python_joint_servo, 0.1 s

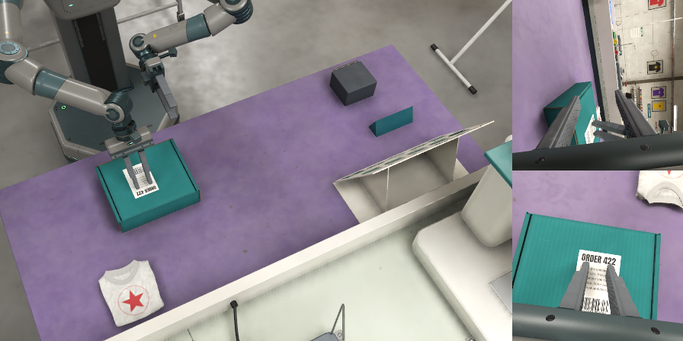R joints 99 15 -106 65 -97 65 54, 852 -93 83, 42 0 -91, 0 -100 0, 30. L joints 88 27 -110 128 -2 -100 17, 680 81 142, 98 -1 -18, 18 0 98, 61. Torso joints 597. Base. Camera 1878 -271 1669, -48 27 -84, 45 89 2
right.servo_j([1.722, 0.260, -1.859, 1.131, -1.686, 1.126, 0.937])
right.gripper.move(0.030)
left.servo_j([1.530, 0.467, -1.915, 2.233, -0.030, -1.742, 0.300])
left.gripper.move(0.061)
torso.move(0.597)
base.move(0.000, 0.000, 0.000)

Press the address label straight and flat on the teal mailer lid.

right.servo_j([1.720, 0.259, -1.858, 1.127, -1.685, 1.126, 0.934])
left.servo_j([1.529, 0.467, -1.915, 2.232, -0.030, -1.741, 0.300])
